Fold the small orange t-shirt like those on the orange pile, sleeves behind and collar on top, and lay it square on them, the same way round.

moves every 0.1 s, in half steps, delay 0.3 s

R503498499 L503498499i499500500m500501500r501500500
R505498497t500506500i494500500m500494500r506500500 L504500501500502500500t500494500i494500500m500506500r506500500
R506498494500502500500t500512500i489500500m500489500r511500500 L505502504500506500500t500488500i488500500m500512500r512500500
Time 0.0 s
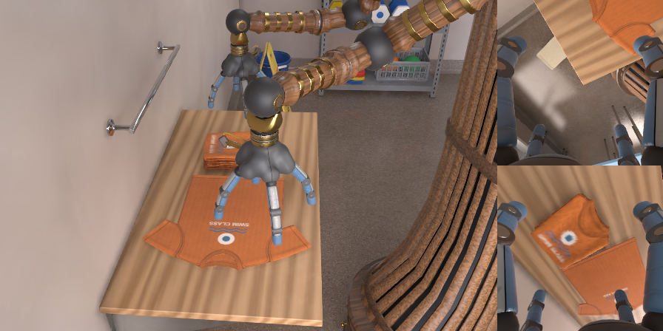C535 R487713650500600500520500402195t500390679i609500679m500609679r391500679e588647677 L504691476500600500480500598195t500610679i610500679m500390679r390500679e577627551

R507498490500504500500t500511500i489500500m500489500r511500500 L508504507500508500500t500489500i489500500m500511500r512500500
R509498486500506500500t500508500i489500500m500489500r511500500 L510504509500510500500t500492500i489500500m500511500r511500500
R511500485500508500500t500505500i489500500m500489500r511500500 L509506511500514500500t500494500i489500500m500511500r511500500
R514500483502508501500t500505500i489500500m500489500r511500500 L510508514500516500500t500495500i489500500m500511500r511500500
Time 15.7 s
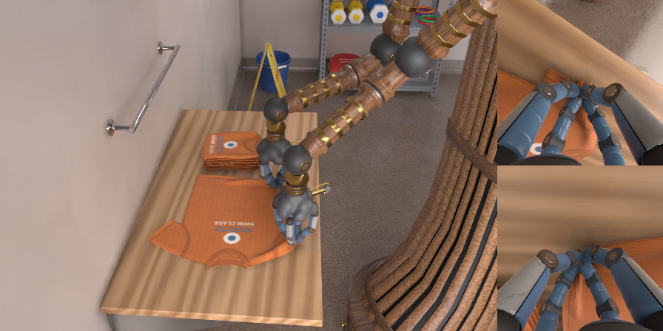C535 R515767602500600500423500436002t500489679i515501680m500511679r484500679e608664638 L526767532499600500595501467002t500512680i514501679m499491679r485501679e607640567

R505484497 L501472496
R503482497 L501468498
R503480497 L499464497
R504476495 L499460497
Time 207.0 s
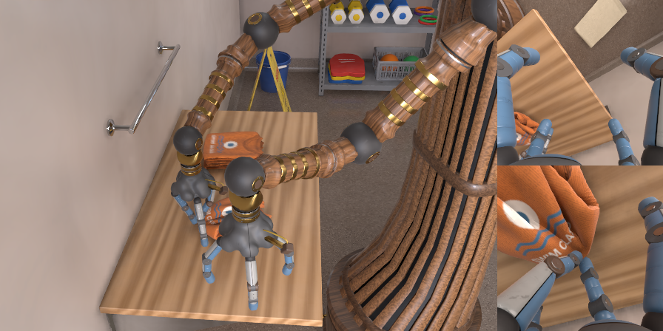C535 R452761549500600500404500473000t500492682i616500677m502509683r384500677e507639623 L493725457500600500511500401160t500590679i589500679m500410679r411500679e568680525

Rt500516488i508500496m498471481r493500497
Rt500493497i520500488m498501493r480500489
Rt500478498i521500487m498523496r478500486
Rt500474499i516500489m498528498r479500485
Rt500480500i513500490m500526500r487500490
Rt500493500i509500493m500511500
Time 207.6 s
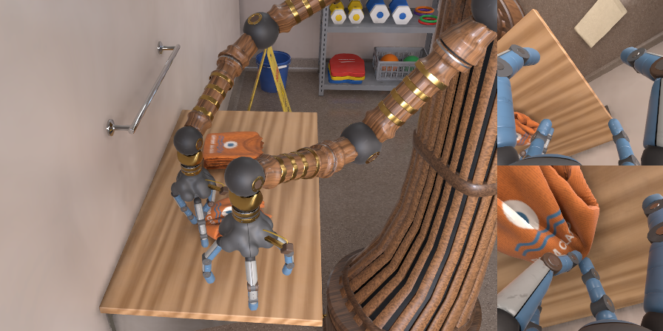C535 R452761549500600500404500473001t500488679i629500670m501509680r371500670e507639623 L493725457500600500511500401160t500590679i589500679m500410679r411500679e568680525

hold
hold
hold
hold
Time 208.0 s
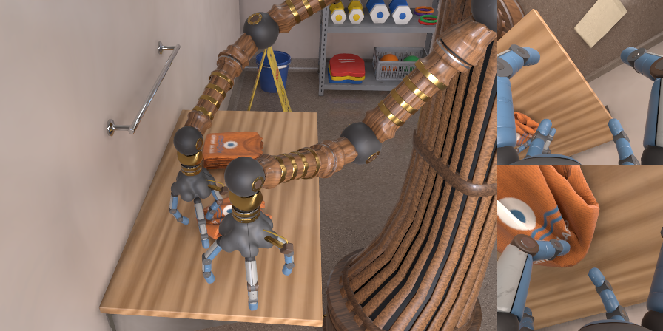C535 R452761549500600500404500473051t500465679i646500658m500535678r354500658e507639623 L493725457500600500511500401160t500590679i589500679m500410679r411500679e568680525

R501496503
R501494503
R502488501
R504484501
R503478503
R503472503e492484500
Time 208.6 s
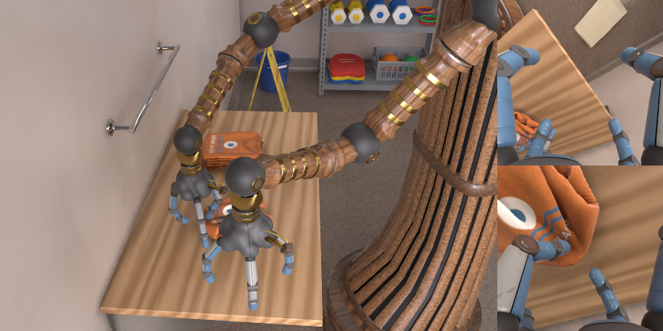C535 R452760549500600500404500473051t500465679i646500658m500535679r354500658e506639623 L493725457500600500511500401160t500590679i589500679m500410679r411500679e568680525

R501462503
R502458501
R502470501
hold
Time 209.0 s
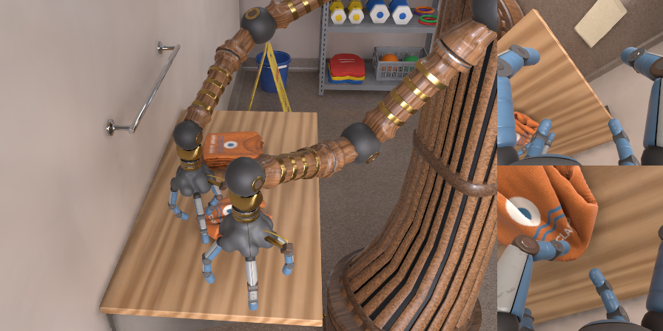C535 R452753549500600500404500473051t500465679i646500658m500535679r354500658e504634626 L493725457500600501511500401160t500590679i589500679m500410679r411500679e568680525

hold
hold
R504478501500498500500 L494498519500496500500t500498500i498500500m500502500r502500500
R505458504500496500500 L487498540500490500500t500492500i493500500m500508500r508500500
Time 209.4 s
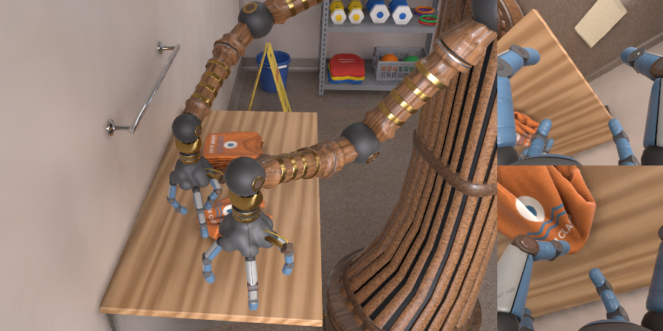C535 R452751549500600500404500473051t500465679i646500658m500535679r354500658e503633628 L493725457500600500511500401160t500590679i589500679m500410679r411500679e568680525

R503450509500494500500 L484498550500488500500t500489500i489500500m500512500r511500500
R503454511500492500500e490476512 L485498548500488500500t500490500i489500500m500512500r511500500
R502458513500494500500e490474512 L486498546500488500500i489500500m500512500r511500500
R505462512500494500500e492478512 L486498546499488502500t500496500i488500500m500512500r512500500
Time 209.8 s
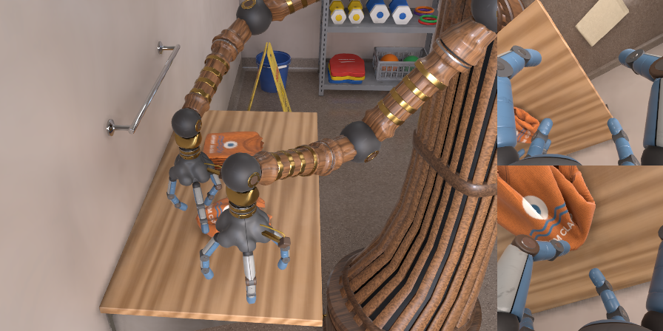C535 R452743550500600500405500470051t500465679i646500658m500535679r354500658e501629632 L490725465500600501518500402142t500581679i581500679m500420679r420500679e568680529

R506468514501490498500 L486498546499488502500t500495500i488500500m500512500r512500500
R506470514501488498500 L488498546500488500500t500493500i488500500m500512500r512500500
R507474519500484500500 L488498546500486500500t500491500i495500500m500505500r505500500
R509476526500482500500 L488498546500484500500t500489500i495500500m500504500r505500500e490490526
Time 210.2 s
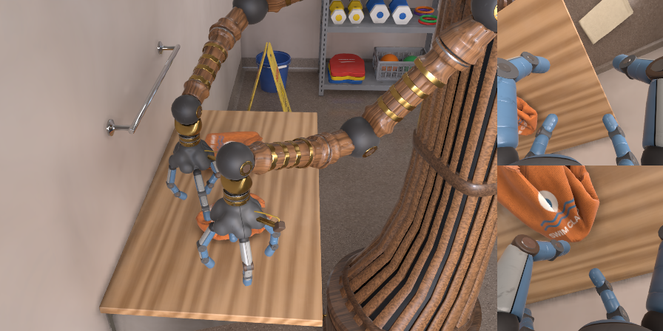C535 R453736553500600500407500464051t500465679i646500658m500535679r354500658e499623637 L486725474500600500527500404120t500574679i567500679m500434679r434500679e569680534

R511476531501480498500 L488498546500484500500t500498499i496500499m500504499r504500499e489488528
R512476535501480498500 L489498547500484500500t500491498i482500497m500517497r517500497
R513478538500480500500 L489498547500484500500t500495500i499500500m500501500r501500500
R514482542500480500500e499484537 L489498547502484501500t500492499i493500499m500507499r507500499
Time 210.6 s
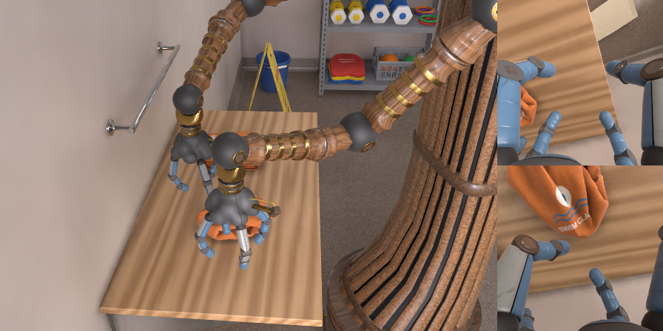C535 R454731558500600500412500453051t500465679i646500658m500535679r354500658e498619644 L484725483500600499537500407105t500564679i561500679m500440679r440500679e569680540

R517484547500480500500 L489498547502484501500t500500501i507500501m500493501r493500501
R517486547501480498500 L492498546500484500500m500494501
R517488545501482498500 L493498542500486500500
R515490540501484498500 L494498534500488500500
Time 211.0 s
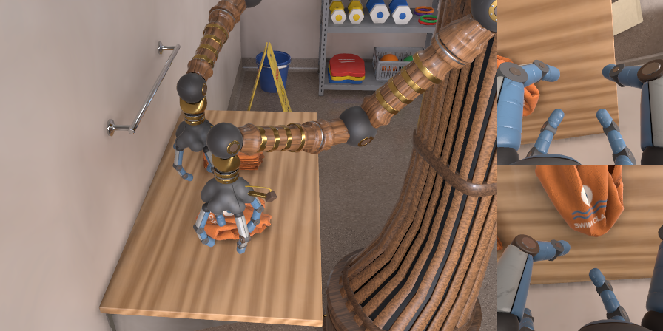C535 R457727567499600500420499439051t500465679i646500658m500535679r354500658e497615655 L481725493500600500549500413091t500558678i553500678m500447678r447500678e569679545

R511494533500488500500 L496500526500490500500
R510498522500492500500 L499500516500494500500
R508498509 L502500507502498501500
R504498501
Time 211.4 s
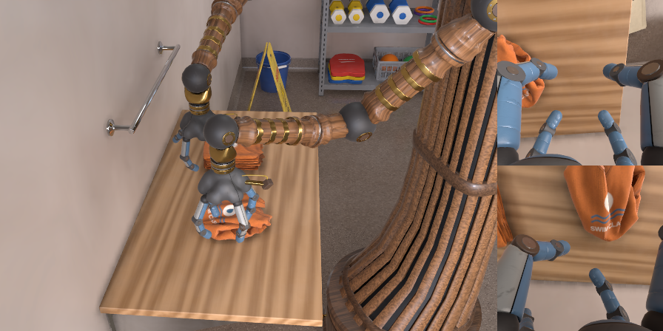C535 R459726577500600499429499430051t500465679i646500658m500535679r354500658e499613664 L479725502500600499557499418100t500560679i559500679m500440679r441500679e570678549

hold
L503498499
hold
hold
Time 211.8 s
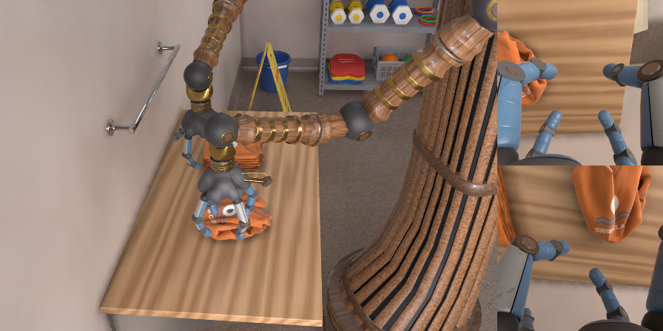C535 R459726577500600499430500429051t500465679i646500658m500535679r354500658e499613666 L479725503500600500558500418100t500560679i559500679m500440679r441500679e570678550

hold
L504498501
hold
hold
hold
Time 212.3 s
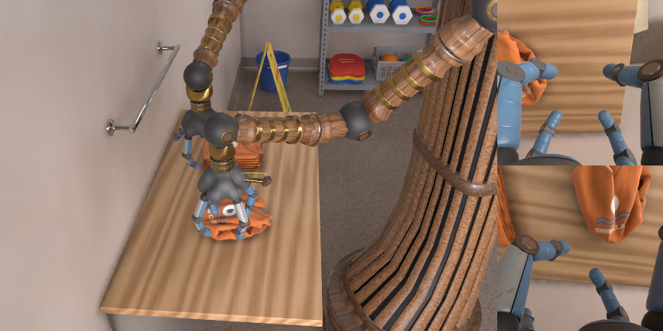C535 R460726577500600499430500429051t500465679i646500658m500535679r354500658e499613666 L479725503500600500558500418100t500560679i559500679m500440679r441500679e570678550

Lt500503501i505500501m500497501r495500501
Lt500515503i523500503m500485503r477500503
Lt500528503i547500501m500469503r450500500
Lt500541499i573500482m500464500r435500488
Lt500531498i554500481m500467497r446500481
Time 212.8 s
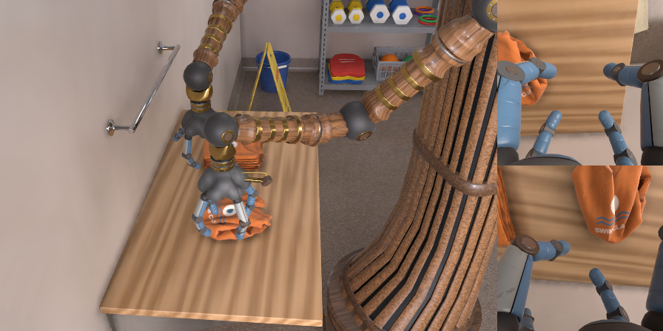C535 R460726577500600499430500429051t500465679i646500658m500535679r354500658e499613665 L479725503500600500558500418111t500565681i567500680m500435680r433500680e570678550

Lt500517497m500479496r472500485
Lt500509498i514500490r484500489
Lr488500491
Lt500503499i507500494
